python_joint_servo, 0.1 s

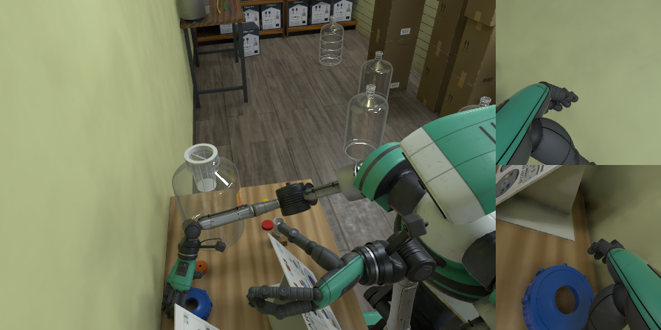R joints 60 37 -27 53 75 -69 -54, 659 -348 741, 1 2 -100, 71 70 2, 96, tips 15 -35 108, 21 128 108, 4 129 110, -12 129 106, -30 124 85. L joints 68 -14 -14 120 -7 -84 106, 567 30 1302, 64 -75 16, -77 -63 13, 96, tips 15 12 123, 21 -106 124, 4 -106 125, -13 -107 122, -28 -104 102. Torso joints 170. Base. Camera 725 342 1763, -31 -72 -62, -89 44 -7
right.servo_j([1.055, 0.653, -0.472, 0.918, 1.308, -1.207, -0.944])
right.gripper.move(0.096)
right.move_thumb(0.015, -0.035, 0.108)
right.move_index(0.021, 0.128, 0.108)
right.move_middle(0.004, 0.129, 0.110)
right.move_ring(-0.012, 0.129, 0.106)
right.move_little(-0.030, 0.124, 0.085)
left.servo_j([1.194, -0.237, -0.246, 2.090, -0.115, -1.463, 1.852])
left.gripper.move(0.096)
left.move_thumb(0.015, 0.012, 0.123)
left.move_index(0.021, -0.106, 0.124)
left.move_middle(0.004, -0.106, 0.125)
left.move_ring(-0.013, -0.107, 0.122)
left.move_little(-0.028, -0.104, 0.102)
torso.move(0.170)
base.move(0.000, 0.000, 0.000)

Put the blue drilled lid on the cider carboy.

right.servo_j([1.093, 0.598, -0.479, 0.776, 1.330, -1.215, -1.104])
right.move_index(0.021, 0.127, 0.108)
right.move_little(-0.030, 0.124, 0.086)
